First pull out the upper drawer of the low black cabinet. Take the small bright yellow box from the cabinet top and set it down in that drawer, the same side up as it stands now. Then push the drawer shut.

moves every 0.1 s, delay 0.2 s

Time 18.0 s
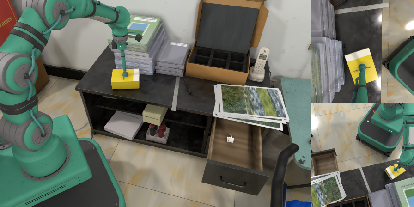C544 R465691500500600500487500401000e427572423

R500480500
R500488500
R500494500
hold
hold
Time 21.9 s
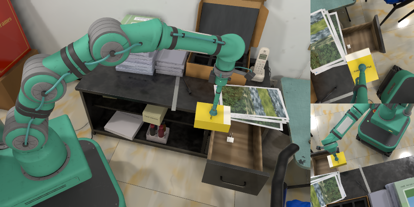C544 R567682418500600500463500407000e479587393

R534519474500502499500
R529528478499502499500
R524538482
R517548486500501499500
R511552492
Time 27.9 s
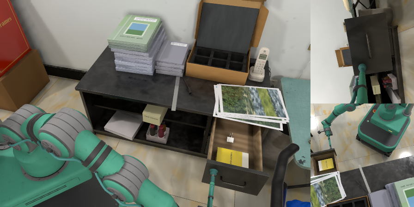C544 R563723381528500596500600500040e484651336

R510499537
R513499548
R514499554
R514499557
R515499557
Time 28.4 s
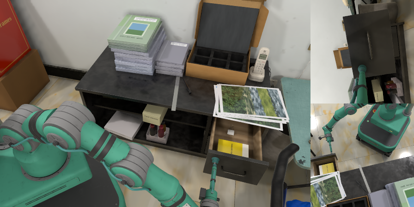C544 R569723402528500596500600500040e488650347

R515499557
R515499556500500500500
R514499555
R513499551
R510499542
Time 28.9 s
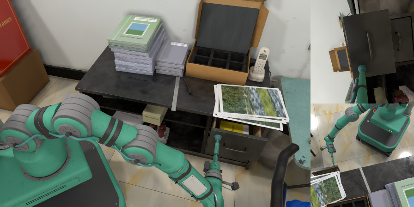C544 R577723431527500596500600500040e492651364

R508499532
R506499524
R504499519
R503499515
R502499511
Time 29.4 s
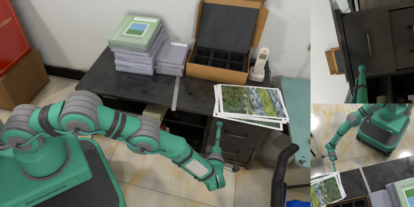C544 R582723447527500596500600500040e494653373

R501499506
hold
hold
R499499496
R497499490
R494499480
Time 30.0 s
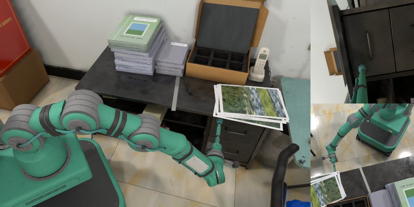C544 R582723449528500596500600500040e494654375

R491499471
R489498460
R487499455
R488499458
R490499465
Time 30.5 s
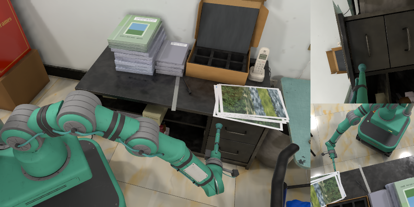C544 R578723434528500596500600500040e492651365

R493498476
R496498486
R498499494
hold
hold
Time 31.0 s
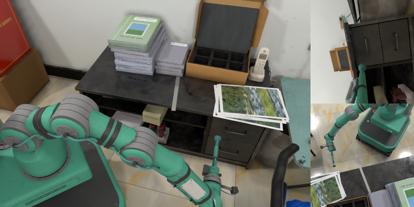C544 R574723420528500596500600500040e491650358

hold
hold
hold
hold
hold
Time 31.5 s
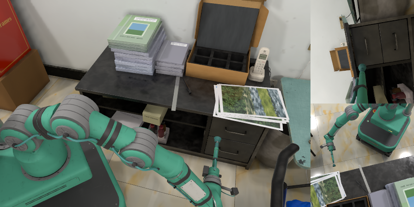C544 R574723420528500596500600500040e491650358

hold
hold
hold
hold
hold
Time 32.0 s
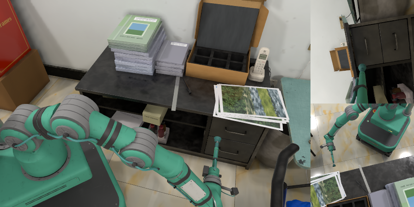C544 R574723420528500596500600500040e491650358

done
